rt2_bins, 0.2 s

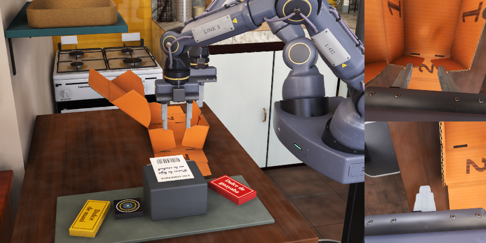R 399 -233 36, 2 14 -99, 100 -8 0, 0. L 536 50 85, 2 0 -100, -100 7 -2, 51. Base. Camera 763 1156 540, -20 -91 -37, -98 22 -1

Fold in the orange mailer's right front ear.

0 136 144 128 128 129 130 255 128 128 128 128 128 128 134 128 128 128
